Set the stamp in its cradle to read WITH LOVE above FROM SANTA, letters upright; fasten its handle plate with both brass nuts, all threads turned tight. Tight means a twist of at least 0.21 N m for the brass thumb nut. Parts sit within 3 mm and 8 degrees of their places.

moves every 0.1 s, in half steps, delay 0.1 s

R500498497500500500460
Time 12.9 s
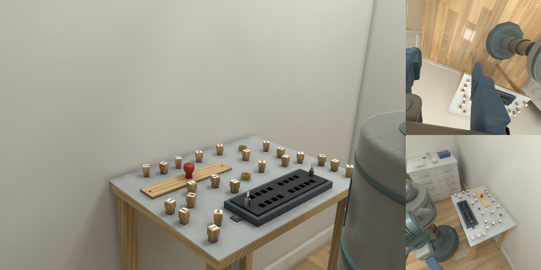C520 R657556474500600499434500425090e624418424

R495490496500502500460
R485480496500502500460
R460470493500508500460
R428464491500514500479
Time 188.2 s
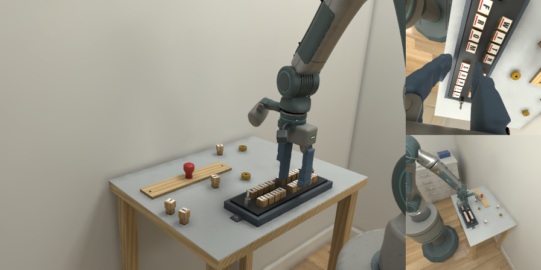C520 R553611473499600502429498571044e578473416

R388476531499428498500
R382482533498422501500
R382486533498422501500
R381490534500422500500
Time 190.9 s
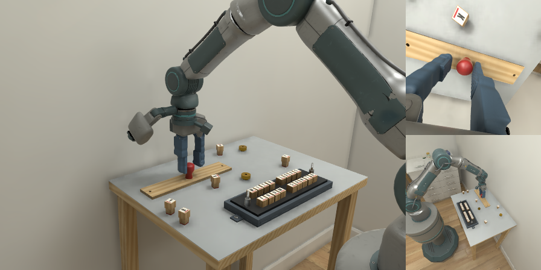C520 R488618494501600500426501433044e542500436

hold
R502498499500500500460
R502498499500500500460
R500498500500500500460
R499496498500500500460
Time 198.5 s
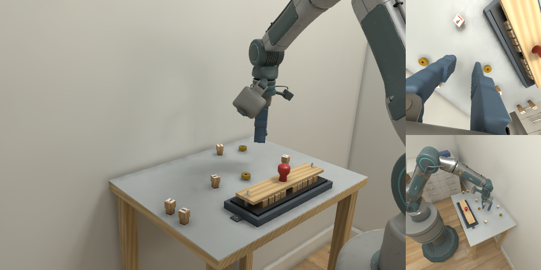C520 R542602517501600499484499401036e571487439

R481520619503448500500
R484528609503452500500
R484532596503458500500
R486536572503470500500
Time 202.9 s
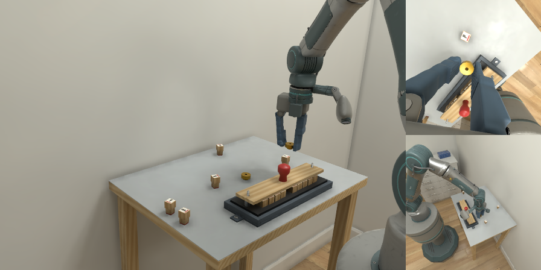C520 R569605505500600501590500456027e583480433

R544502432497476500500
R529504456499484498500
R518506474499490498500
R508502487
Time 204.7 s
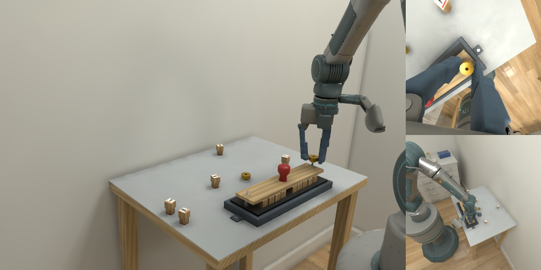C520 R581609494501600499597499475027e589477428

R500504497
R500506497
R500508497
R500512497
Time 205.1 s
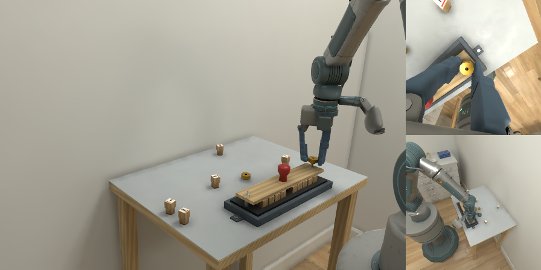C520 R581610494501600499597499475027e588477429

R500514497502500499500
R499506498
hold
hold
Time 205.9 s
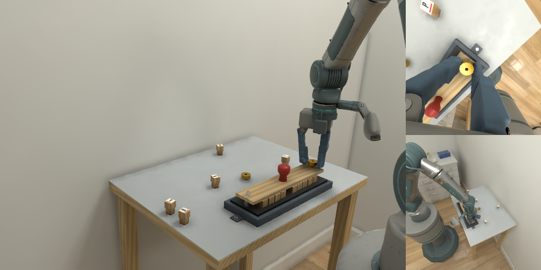C520 R580612493501600500587499450027e588478429

R490500493501614502500
R488500494501616502500
R488500497501616502500
R487498500501616502500
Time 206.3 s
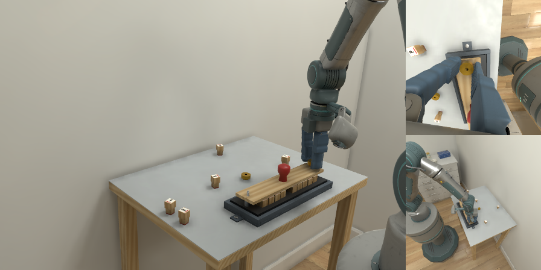C520 R578612492501600499523499403027e587478429

R487498502501616502500
R489498506501616502500
R490498507501616502500
R493498510503616500500
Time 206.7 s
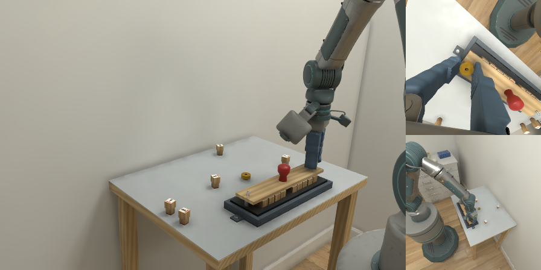C520 R576612492501600499443500418027e586478429

R494498512503616500500
R497498512503616500500
R500498513502616499500
R502498513502616499500
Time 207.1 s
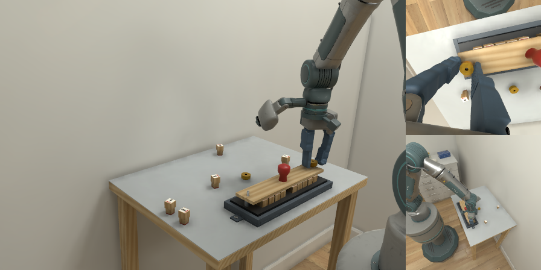C520 R574612495500600499401500487027e585479430

R507498512502616499500
R508498511502616499500
R512498509502614499500
R512498506500614497500
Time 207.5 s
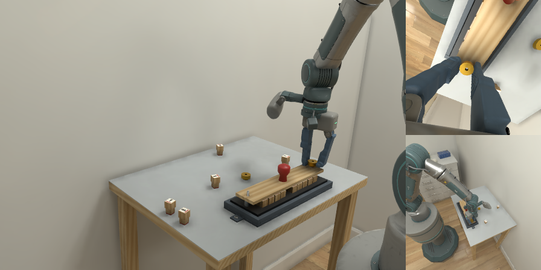C520 R575612497500600499424500565027e586480432

R515498504500616497500
R516498501500616497500
R516498498500614497500
R514498495500614497500
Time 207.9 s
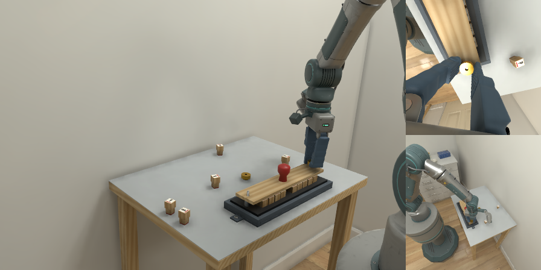C520 R577612499500600500497500600027e587480432

R514498492499614498500
R513498490499612498500
R510498490499596498500
R506498491499574498500
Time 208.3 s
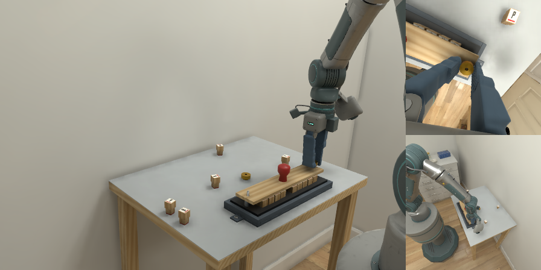C520 R580612498500600500571499571027e588479432

R502498493499542498500
R502498496499516498500
R500498497
R500498497500500500500
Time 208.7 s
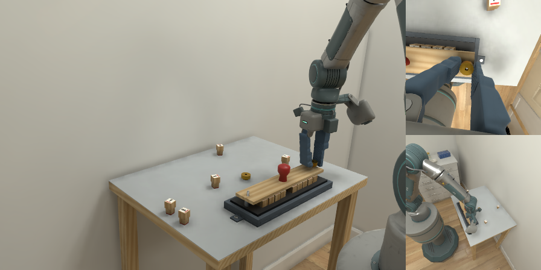C520 R580612497501600500587499549027e588479431

hold
hold
R500498497500500500510
R500498497500500500508
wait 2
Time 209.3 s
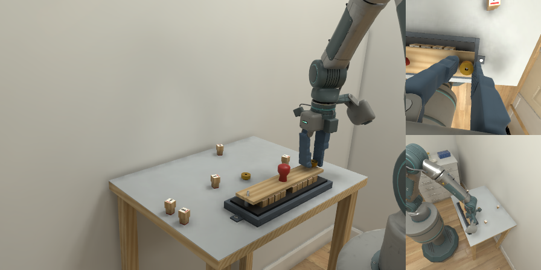C520 R580612497501600500587499549037e588479431

R499498498500496500500
R500496503500472500500
R500496507500444500500
R497496510500414500500
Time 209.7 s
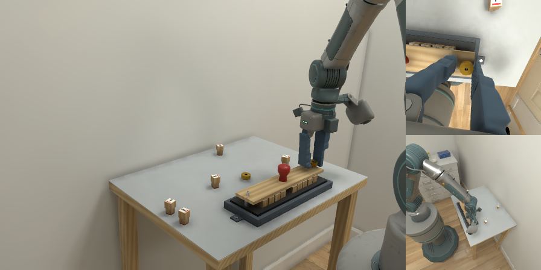C520 R580612497501600500583499556035e588479432

R492498509501396502500
R486498505501386502500
R484496502500386500500
R483496498500386500500
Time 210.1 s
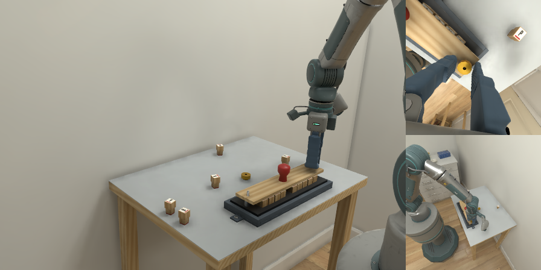C520 R579612499501600500527500596035e587480433

R484498495501386502500
R486498491501384502500
R486496488500384500500
R488496487500386500500
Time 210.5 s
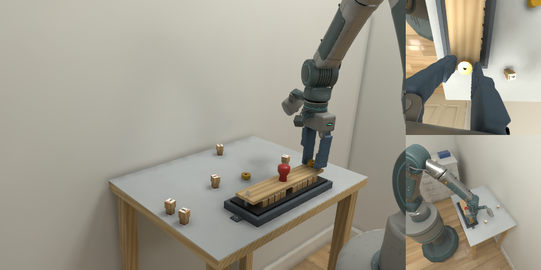C520 R575612499501600500446501584035e586480433

R491498484498386501500
R495498484498386501500
R499498481500386503500
R501498482501386502500
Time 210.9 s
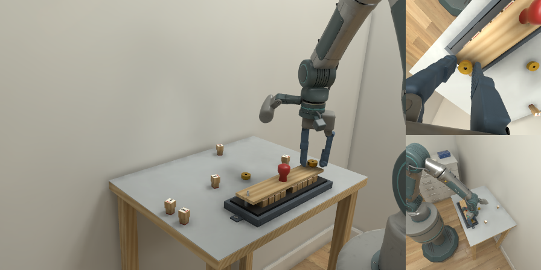C520 R574612496501600500401501516035e585479431

R504496482500386500500
R507496482500384500500
R510498483498384501500
R513498488500386500500
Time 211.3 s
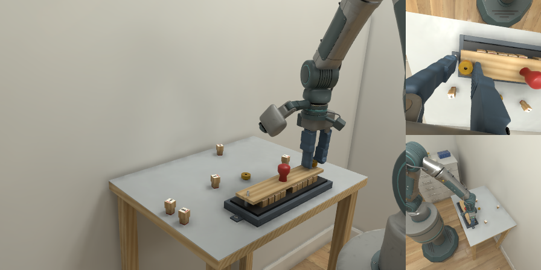C520 R574612493501600500422500438035e585478429

R516498491499386498500
R517498492499386498500
R518498497500386500500
R516496501500386500500
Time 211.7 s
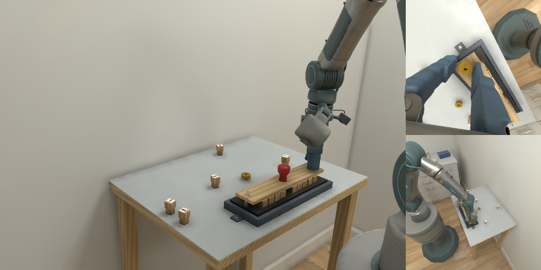C520 R577612491501600499494499400035e587477428

R515496504500388500500
R509498506500404500500
R505498506502426499500
R501498504502458499500
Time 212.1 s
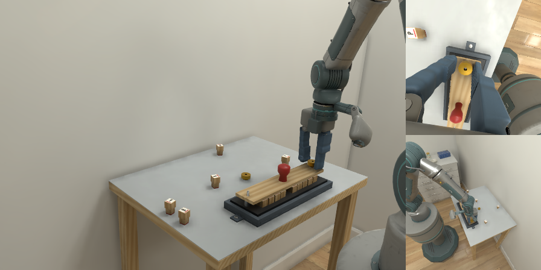C520 R580612492500600499566499425035e588478429

R498498501500484500465
hold
hold
hold
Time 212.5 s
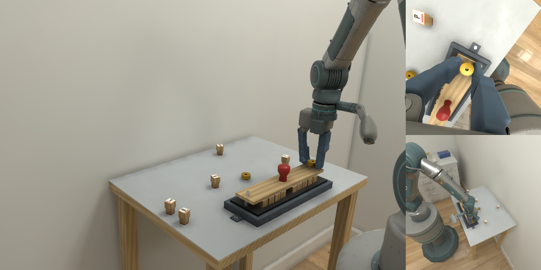C520 R580612493500600499579499439025e588478429

R500498497502506499500
R499498496502528499500
R495498494500556500500
R492498493500586500500
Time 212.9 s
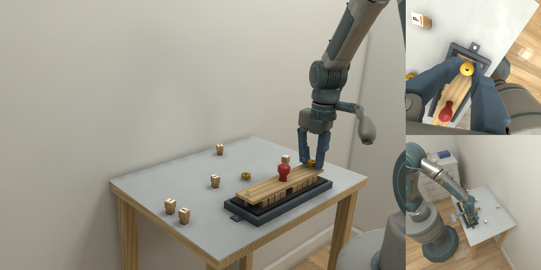C520 R580612493501600499574499433025e588478429

R490498493500604500500
R489498496500612500500
R489498498501614502500
R488498501501616502500
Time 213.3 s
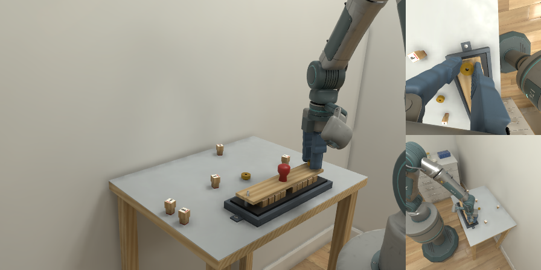C520 R578612492501600499513499401025e587478429

R488498504500616500500
R489498506502614499500
R492498509503614500500
R493498510503614500500
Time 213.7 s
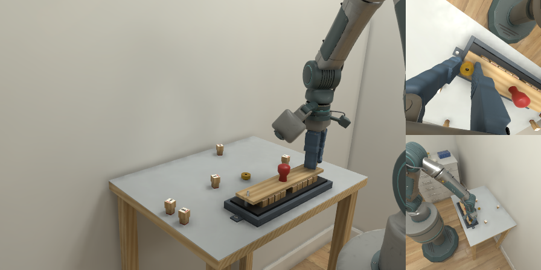C520 R575612493501600499435500424025e586478430

R496498511503614500500
R500498513503614500500
R502498513502616499500
R504498512502616499500
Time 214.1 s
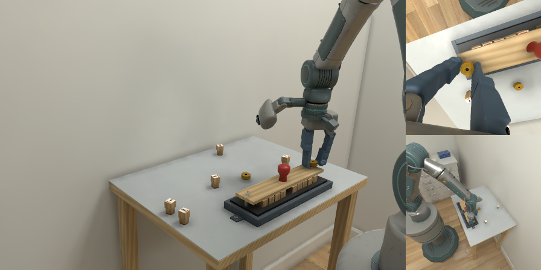C520 R574612495500600499400500497025e586479431

R507498512502614499500
R510498510503614498500
R512498509500614497500
R514498505500614497500
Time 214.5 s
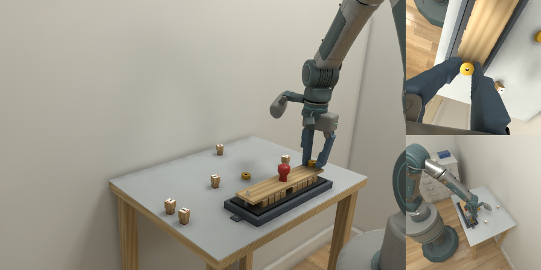C520 R575612497500600499431500573025e586480432

R514498502500614497500
R514498499500614497500
R515498496500614497500
R514498495500614497500
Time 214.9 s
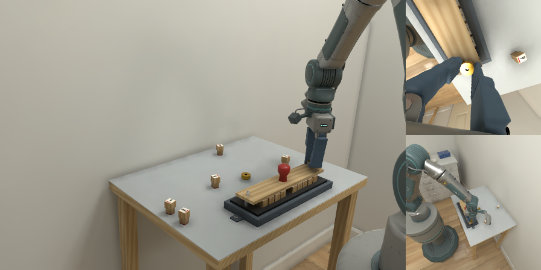C520 R578612498500600500508500600025e587480432

R512498493499612498500
R511498492499596498500
R507498492499574498500
R505498494499542498500
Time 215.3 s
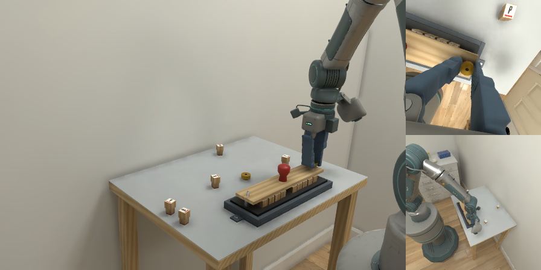C520 R580612497500600500576500565025e588479432

R502498496499516498500
hold
hold
R502498499500498500510
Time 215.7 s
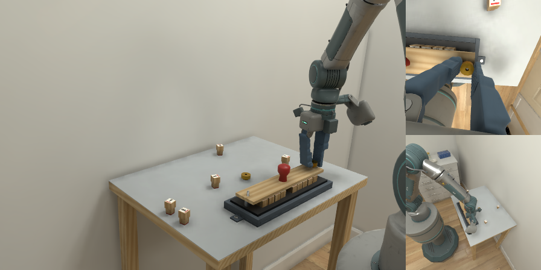C520 R580612497501600500587499549025e588479431

hold
hold
hold
R500496497500496500500
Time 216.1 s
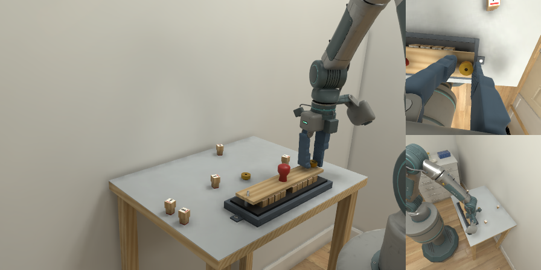C520 R580612497501600500587500550035e588479432

R501496502500472500500
R500496507500444500500
R496498508500416500500
R490498507500396500500
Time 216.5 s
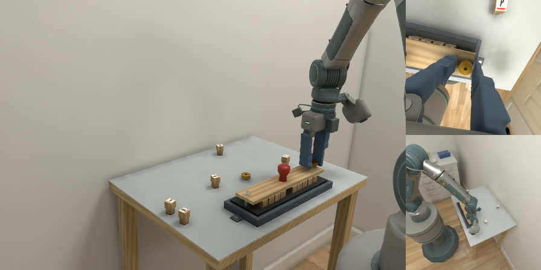C520 R581612498501600500575500566035e588480432

R486496505500386500500
R484496502500386500500
R483496498501386502500
R484498495501386502500
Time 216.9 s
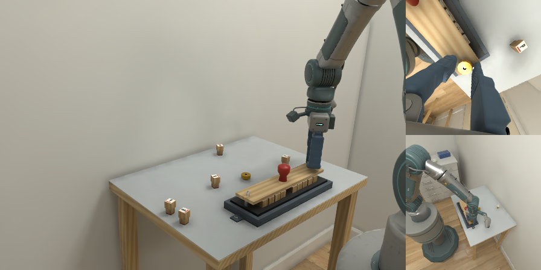C520 R578612500501600499506501600035e587480433

R486498491501386502500
R487498490500386500500
R489496486500386500500
R491496484500386503500
